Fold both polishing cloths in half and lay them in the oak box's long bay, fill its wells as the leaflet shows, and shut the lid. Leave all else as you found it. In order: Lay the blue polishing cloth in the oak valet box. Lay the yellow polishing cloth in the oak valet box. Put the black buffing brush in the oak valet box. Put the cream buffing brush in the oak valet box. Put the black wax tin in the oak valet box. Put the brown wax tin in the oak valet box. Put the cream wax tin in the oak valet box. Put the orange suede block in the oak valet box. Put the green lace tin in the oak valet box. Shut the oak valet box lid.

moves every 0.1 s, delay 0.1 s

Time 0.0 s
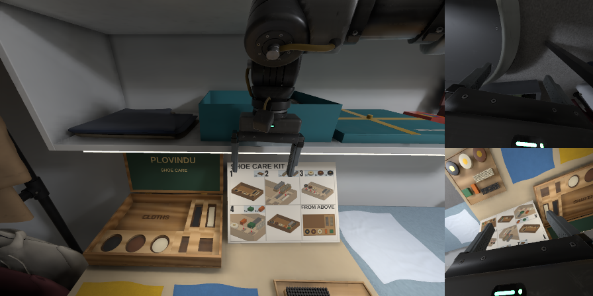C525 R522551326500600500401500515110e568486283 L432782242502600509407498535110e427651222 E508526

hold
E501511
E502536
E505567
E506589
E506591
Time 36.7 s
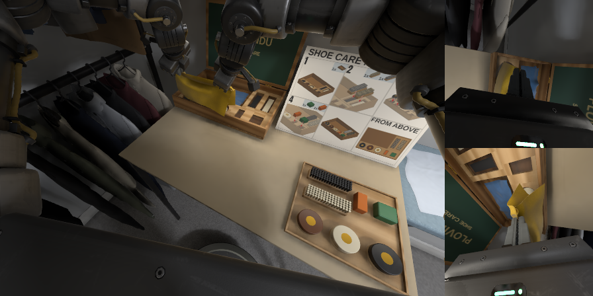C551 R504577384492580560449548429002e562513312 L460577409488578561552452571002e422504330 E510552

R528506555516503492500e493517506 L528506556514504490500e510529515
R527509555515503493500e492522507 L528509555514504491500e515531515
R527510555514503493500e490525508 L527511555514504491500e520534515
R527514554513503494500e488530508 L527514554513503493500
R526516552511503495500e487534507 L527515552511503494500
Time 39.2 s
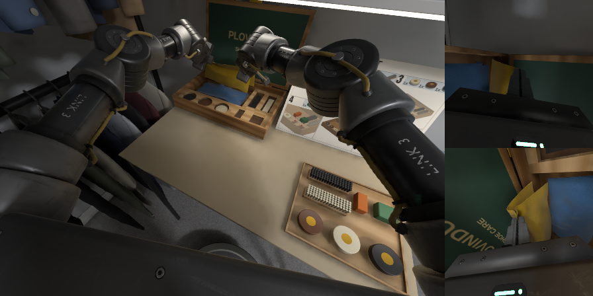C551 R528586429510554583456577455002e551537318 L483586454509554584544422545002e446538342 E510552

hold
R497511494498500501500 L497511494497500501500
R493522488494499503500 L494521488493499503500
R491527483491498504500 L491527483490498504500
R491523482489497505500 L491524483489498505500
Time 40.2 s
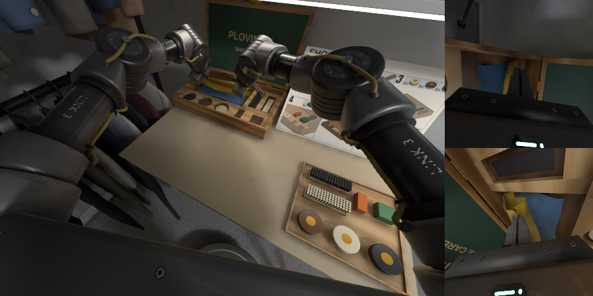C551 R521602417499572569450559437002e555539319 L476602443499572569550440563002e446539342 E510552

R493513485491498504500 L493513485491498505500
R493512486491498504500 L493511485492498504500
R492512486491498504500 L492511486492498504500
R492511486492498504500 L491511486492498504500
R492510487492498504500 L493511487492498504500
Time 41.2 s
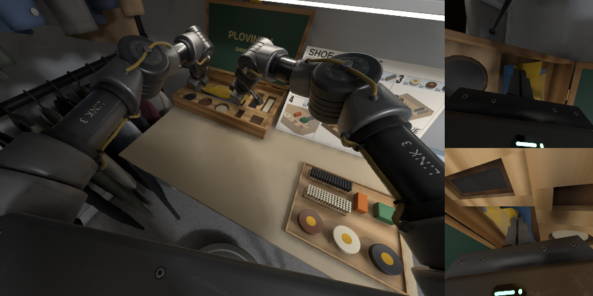C551 R516611408488584553448540424002e556542319 L471611433488584552552461576002e455542341 E510552

hold
hold
R500499499 L499499499
hold
hold
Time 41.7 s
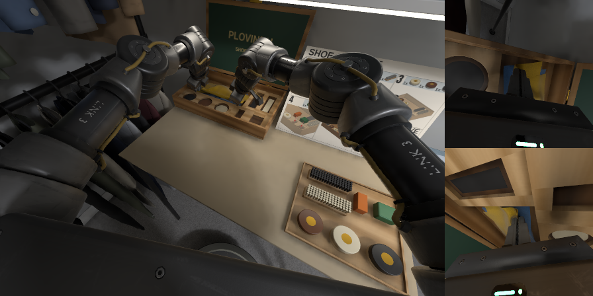C551 R516611407488584553448540424002e556542319 L471611433488584552552461576002e455542341 E510552

R500499500 L499499500
hold
hold
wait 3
R500500500500500500516 L500500499500500500516
hold
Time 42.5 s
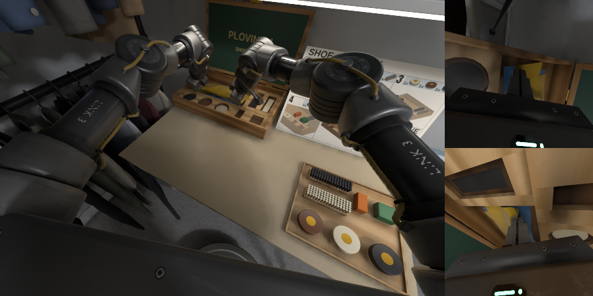C551 R516610407488584553448540424002e556542319 L470610433488584552552461576002e454542341 E510552

hold
hold
hold
hold
R500491495 L500492496
R501477487 L501478487
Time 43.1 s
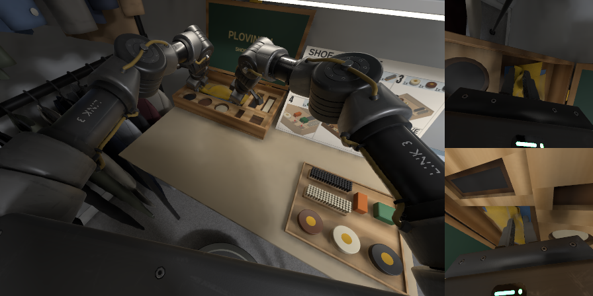C551 R516610407488584553448540424018e556542319 L470610432488584552552461576018e454542341 E510552

R501465475499500501500e527466497 L501465475
R499462462498499502500e533463495 L499460462498500501500
R500464453496499502500 L498463453496501502500e468457492
R504469448494499501500 L500468449494503503500
R513477448493500501506 L506476448493507504505
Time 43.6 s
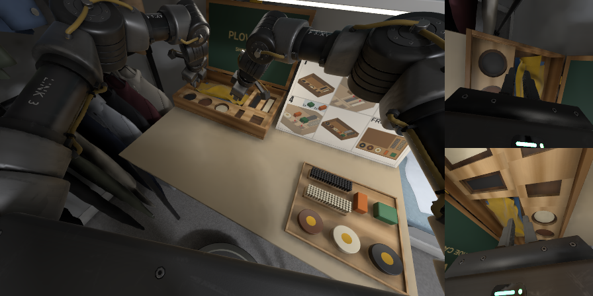C551 R516594392486585550448537423018e569528317 L470594417487585550553463576018e440525340 E510552

R522485451492500500500 L513484451492512505500e490469489
R531493456492501499511 L517491455491516506508e497472489
R535497461492501499500 L520496461491519506500e503474489
R536501465492501499504e533489487 L520499465492520505504e504480491
R536502467492501498500e530483484 L521500468492520504500e504484492
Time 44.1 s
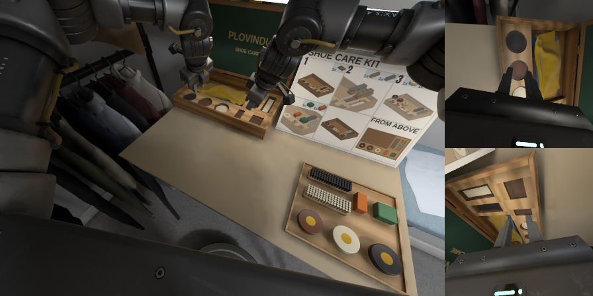C551 R528589369487591540448528420033e587520312 L477588395490590543573477565030e434510335 E510552

R535502467492501498505e528482483 L520500468493520504504
R535502467492501498500e528488484 L520500468493520504500
R536502467492501498505e529492484 L520499468494520503503
R536502468493501498500e527489482 L522499468494520503500
R536502468493502498504e526487480 L521500469495520502504
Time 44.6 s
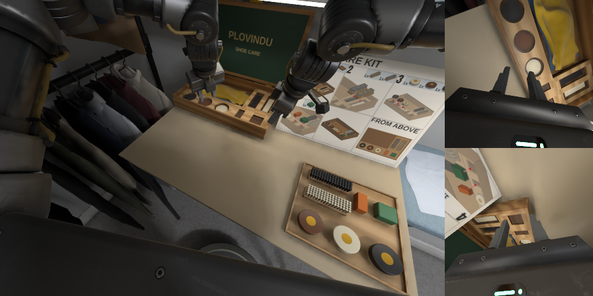C551 R545589353490595529447520417043e602513304 L487588379497594535592489538037e436504332 E510552

R535502468493502498500e525490480 L521500468495520502500
R535501468492501498505e526495480 L520499468495520502503
R535501467492501498500 L520499468496521502500
R536501468493501498505e525495478 L521499469496521501504
R536502467493501498500e522489475 L521499469496521501500
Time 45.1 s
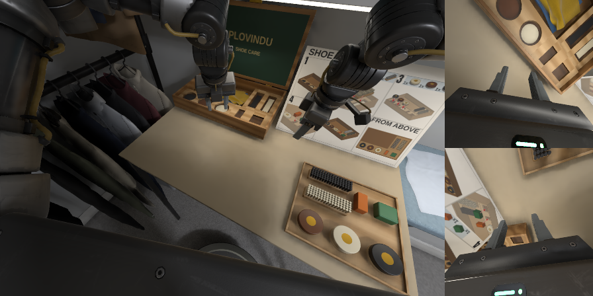C551 R562590337494598518446512417057e616509294 L497588363505596528600494504048e438501330 E510552

R535501468493501497505e521490475 L521499468496521501504
R534501467493501497500e522496476 L520499468497521500500
R535501468493501498504e521496475 L520499469498521500503
R535501468493501498500e519491472 L521499469498521500500
R533500470493501498504e517493474 L520500470498520499503
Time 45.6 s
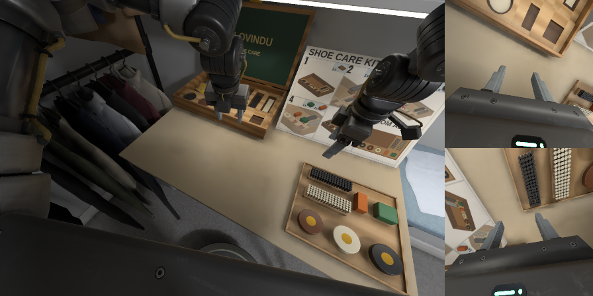C551 R580591321497600507444505417066e627506281 L507587348512597520595495469055e441499328 E510552

R530500472494501498500e515499478 L517499473498518499500
R521500481496501498500 L512499481499512499500
R510501490 L506500490499506500500
R502500498
hold
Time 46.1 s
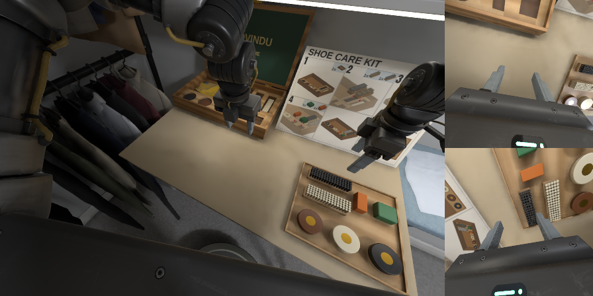C551 R590591311500600501443500418070e634505271 L513587338516598515586493449058e444498328 E510552

L499500501
hold
hold
L501499500
R500500500
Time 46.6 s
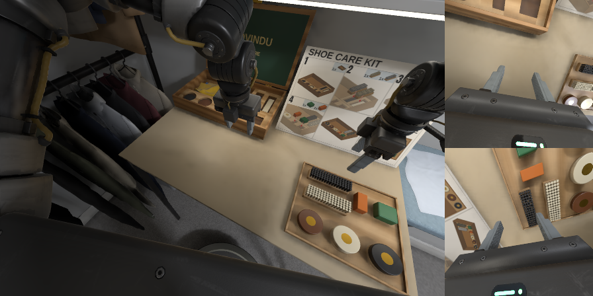C551 R590591312500600501443500418070e634505271 L513587338516598514586493449058e444498328 E510552

hold
hold
L495502518504497500494
L489504537508495501486
L483505552510492501500
L481505558512491501487
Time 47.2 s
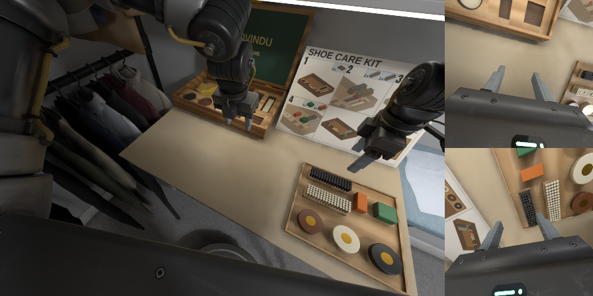C551 R590591312500600501443501418070e634505271 L512588345516597520587496452050e443499329 E510552

L480505561513491500500
L480505561513491500492e496509505
L480505561513491500500e497510506
L481505561513491499492e498512507
L481505560514491499500
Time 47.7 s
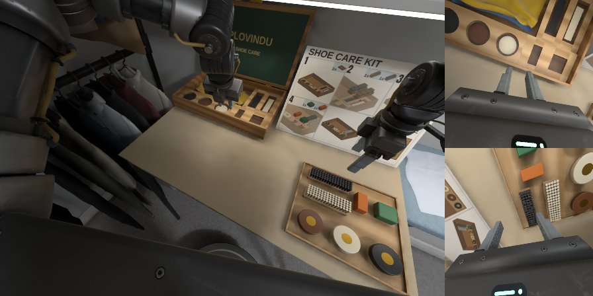C551 R590591312500600501443501418070e634505271 L503590374510591540594505465029e441503331 E510552

L480505561514492499493
L481504560514492498500
L480504561514492498494e495528512
L481504561514492497500
L481504559514493497495
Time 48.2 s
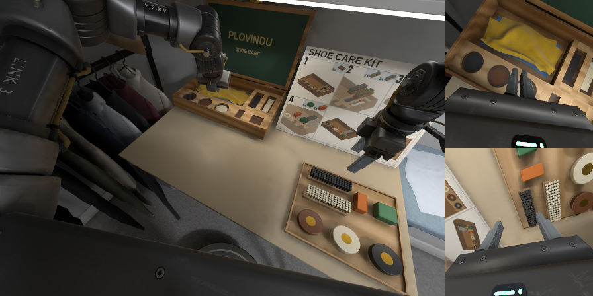C551 R590591312500600501443501418070e634505271 L493593404505579561598508481005e440513336 E510552

L483503554513493497500
L486502543511495498500
L492501526507497498500
hold
L500499501
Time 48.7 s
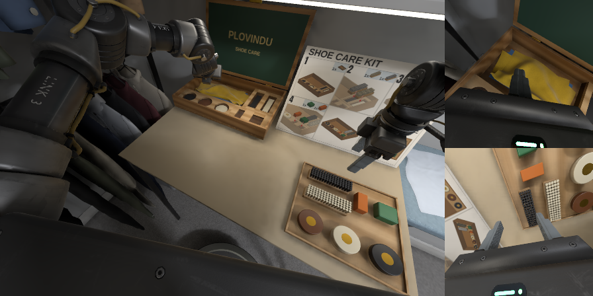C552 R590591311500600500443500418070e634505271 L486594427501567574599507492000e441524339 E510552

L500499500501500500500
hold
hold
L501509513501500499500
L501517527502499498500
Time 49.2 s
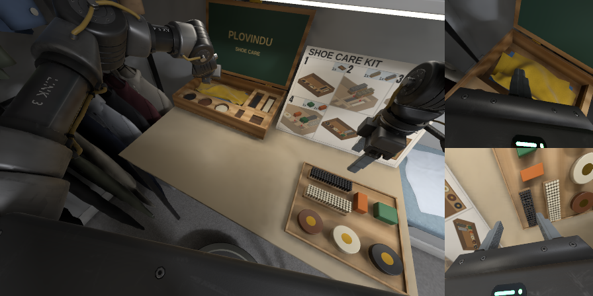C551 R590591312500600500443500418070e634505271 L486594428501566575599507492000e440524340 E510552

L500525539503499497500e514543507
L500527544503499496500e521551506
L499528541503499496500e527551501
Re500500500 L500525534503499496500e534550497
L499521521
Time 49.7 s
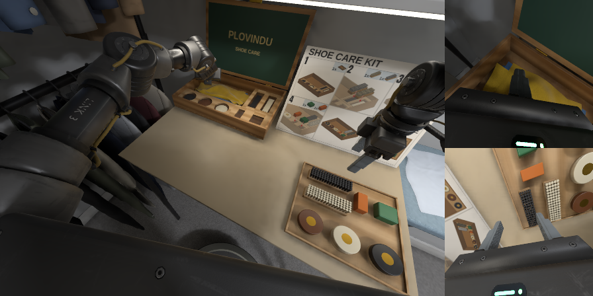C552 R590591311500600500443500418070e634505271 L486605445503564577600502494000e450543342 E510552

L498519511502500499500
L499511505
hold
hold
hold
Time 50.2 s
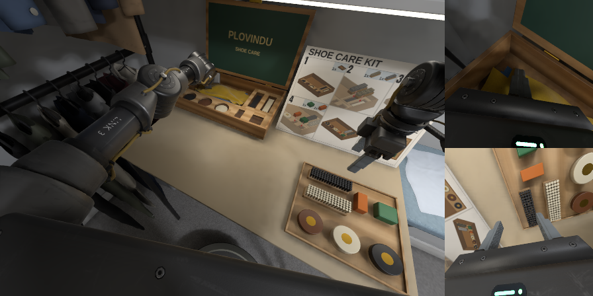C551 R590591312500600501443500418070e634505271 L485613451504562579600500494000e459556340 E510552

hold
hold
hold
L499501500
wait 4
L498501500
L497501500
L494501499499500501500
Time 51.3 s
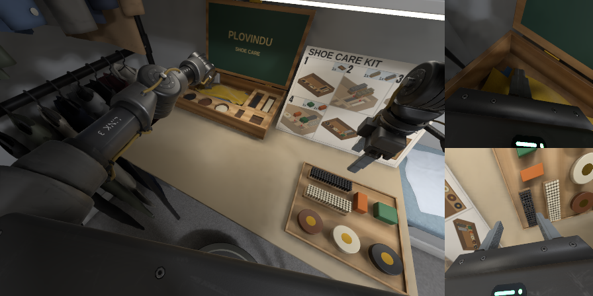C551 R590591312500600501443500418070e634505271 L485613451504561579600500494000e459556340 E510552

L491501498498500501500
L489501497497500501500
L489501497497500502500
L489501497497500502500
L488501497497499502500
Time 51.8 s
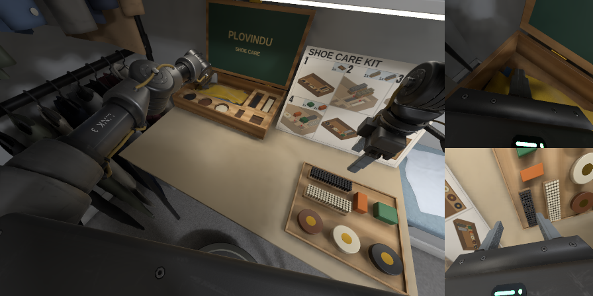C551 R590591312500600501443500418070e634505271 L481613450503564577600502494000e455554341 E510552

L489501498
L491501498498500501500
L493501499
hold
hold
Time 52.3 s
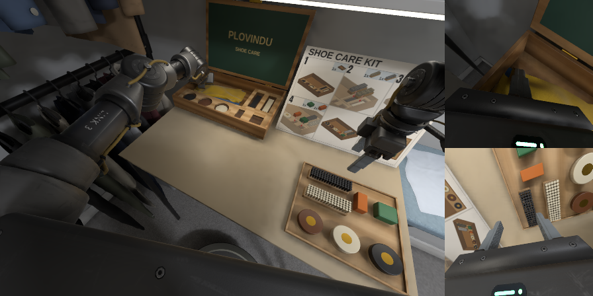C551 R590591312500600501443500418070e634505271 L477613449502566575600504494000e451552342 E510552

hold
hold
L501490497
L502479492499501501500
L506472479497502502500
L510475464495504502500
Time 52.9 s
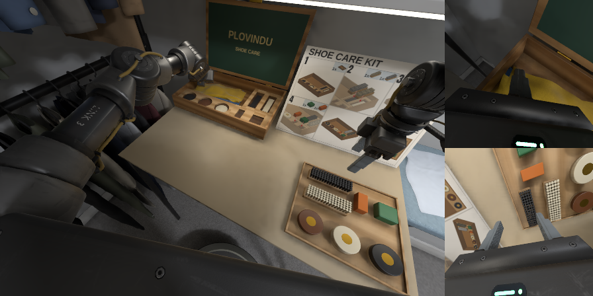C552 R590591311500600500443500418070e634505271 L477608447501567574600505494000e448548342 E510552

L513476456494505503500
L514478454494506503500
L514479454494506503500
L514480454493506503500
L513482459494505502500
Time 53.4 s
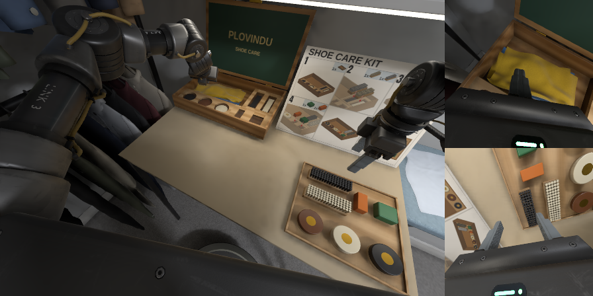C551 R590591312500600500443500418070e634505271 L483597426504573568598509484000e435531341 E510552

L510485467495504502500
L506491480
hold
hold
hold
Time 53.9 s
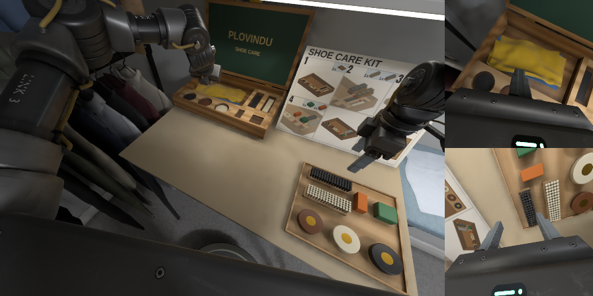C551 R590591312500600500443500418070e634505271 L487592415506577564597510479000e432523339 E510552

hold
L507499481496502500510
L514498463493504501516
L519496449490506501500e502483495
L520496444489506502523
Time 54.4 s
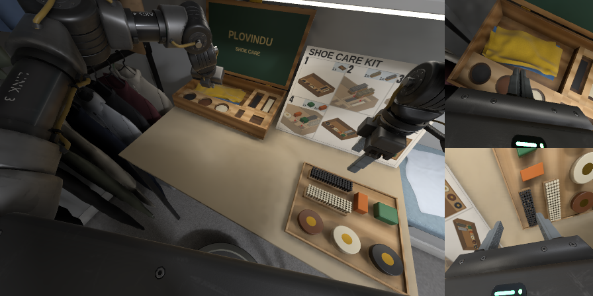C552 R590591311500600500443500418070e634505271 L490592405507581559596509475009e432521339 E510552

L521496440488507501500
L522496440488507501509
L521496441488507501500e508485494
L522496441488507501509e513478491
L522495440488507500500e512479491
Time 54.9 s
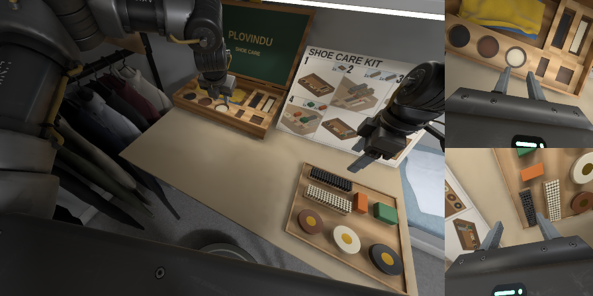C552 R590591311500600500443500418070e634505271 L500590377512590541593505463040e434514336 E510552

L522495439488507500509e512484493
L521496439488507500500
L521496441488507500506
L520496446489507499500
L517496455491506499500
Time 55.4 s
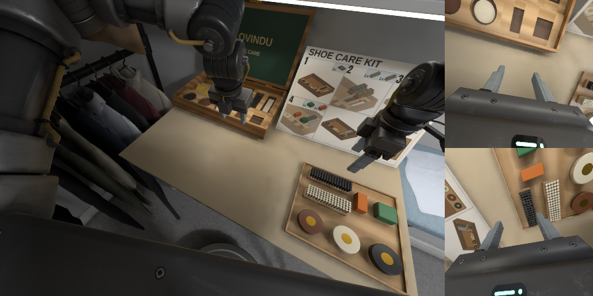C551 R590591312500600500443500418070e634505271 L510588348515596522588497452058e440507333 E510552

L510498472494504499500
L504499489
hold
hold
hold
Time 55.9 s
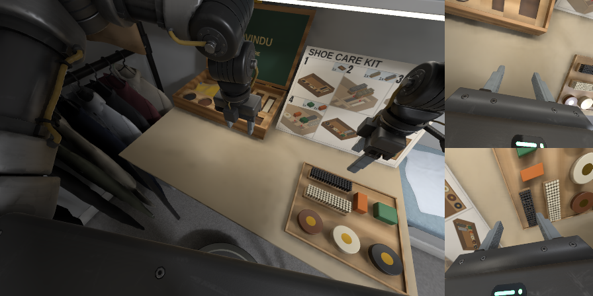C551 R590591311500600500443500418070e634505271 L514587338517597515585493448058e443506333 E510552

hold
hold
L500499499
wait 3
B497500502
B488500509
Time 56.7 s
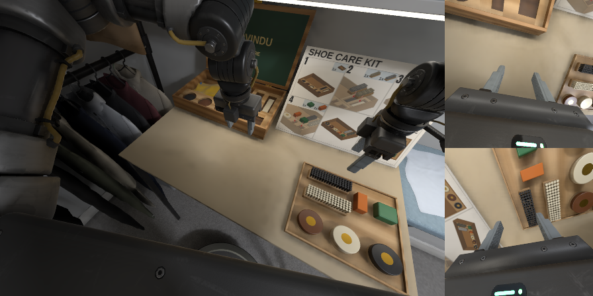C551 R590591312500600500443500418070e634505271 L514587338517597515585493448058e443506333 E510552

B474500519
R499498497500500500500 B461499531
R497497495 B450498541
L497498496500499500500 B442497546
L498500499 B436496548
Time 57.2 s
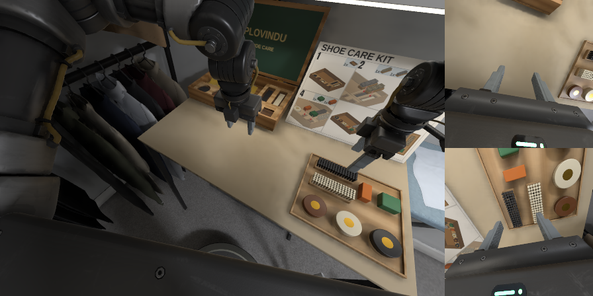C552 R590591312500600500443500418070e635505272 L514587338517597515585493448058e445506336 E510552

R500500500 B436496548
B438496544
B443497539
R501500500 B452497532
B463498524
